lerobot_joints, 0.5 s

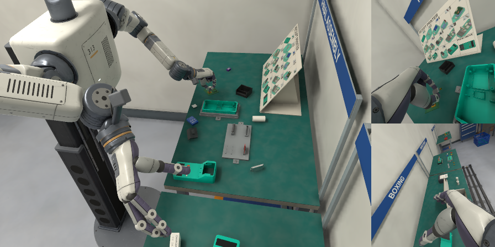R joints 4 130 -10 132 -123 60 4, 490 -462 503, 83 4 -56, -11 -97 -23, 96, tips 15 -12 123, 21 106 124, 4 106 125, -13 107 122, -28 104 102. L joints -21 60 -23 114 -21 -66 107, 394 458 82, 26 20 -95, -68 -66 -32, 4, tips 16 -32 124, 17 -58 126, 6 -45 63, -10 -42 56, -22 -42 51. Torso joints 849. Camera 618 -739 961, -23 70 -68, 97 22 -9
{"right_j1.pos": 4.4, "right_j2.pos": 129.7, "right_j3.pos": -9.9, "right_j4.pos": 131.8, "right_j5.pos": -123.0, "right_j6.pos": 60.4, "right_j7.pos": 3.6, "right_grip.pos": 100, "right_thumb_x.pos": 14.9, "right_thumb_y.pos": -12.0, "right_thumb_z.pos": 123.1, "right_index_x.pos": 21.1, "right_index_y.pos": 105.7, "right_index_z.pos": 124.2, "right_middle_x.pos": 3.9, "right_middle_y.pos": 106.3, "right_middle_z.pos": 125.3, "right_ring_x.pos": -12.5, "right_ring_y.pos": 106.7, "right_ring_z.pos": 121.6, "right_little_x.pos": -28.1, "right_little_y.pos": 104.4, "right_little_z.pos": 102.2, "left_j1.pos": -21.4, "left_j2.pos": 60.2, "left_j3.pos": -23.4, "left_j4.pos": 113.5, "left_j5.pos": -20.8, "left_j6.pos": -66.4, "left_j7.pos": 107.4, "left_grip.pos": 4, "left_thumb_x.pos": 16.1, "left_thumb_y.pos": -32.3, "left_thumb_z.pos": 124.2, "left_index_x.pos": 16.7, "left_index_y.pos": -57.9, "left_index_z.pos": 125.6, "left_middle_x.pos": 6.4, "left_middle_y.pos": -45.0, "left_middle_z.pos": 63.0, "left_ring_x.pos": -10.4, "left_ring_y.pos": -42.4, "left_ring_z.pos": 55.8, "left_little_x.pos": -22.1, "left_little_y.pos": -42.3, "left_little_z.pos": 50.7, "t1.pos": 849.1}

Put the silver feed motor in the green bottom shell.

{"right_j1.pos": 4.3, "right_j2.pos": 129.7, "right_j3.pos": -9.9, "right_j4.pos": 131.8, "right_j5.pos": -123.0, "right_j6.pos": 60.4, "right_j7.pos": 3.6, "right_grip.pos": 100, "right_thumb_x.pos": 14.9, "right_thumb_y.pos": -12.0, "right_thumb_z.pos": 123.1, "right_index_x.pos": 21.1, "right_index_y.pos": 105.6, "right_index_z.pos": 124.3, "right_middle_x.pos": 3.9, "right_middle_y.pos": 106.3, "right_middle_z.pos": 125.3, "right_ring_x.pos": -12.6, "right_ring_y.pos": 106.7, "right_ring_z.pos": 121.6, "right_little_x.pos": -28.1, "right_little_y.pos": 104.4, "right_little_z.pos": 102.2, "left_j1.pos": -15.3, "left_j2.pos": 64.0, "left_j3.pos": -29.7, "left_j4.pos": 113.3, "left_j5.pos": -17.5, "left_j6.pos": -52.4, "left_j7.pos": 93.7, "left_grip.pos": 0, "left_thumb_x.pos": 16.8, "left_thumb_y.pos": -40.6, "left_thumb_z.pos": 122.0, "left_index_x.pos": 17.1, "left_index_y.pos": -50.5, "left_index_z.pos": 123.1, "left_middle_x.pos": 6.4, "left_middle_y.pos": -44.5, "left_middle_z.pos": 63.2, "left_ring_x.pos": -10.6, "left_ring_y.pos": -42.6, "left_ring_z.pos": 55.7, "left_little_x.pos": -21.5, "left_little_y.pos": -41.8, "left_little_z.pos": 50.9, "t1.pos": 849.2}
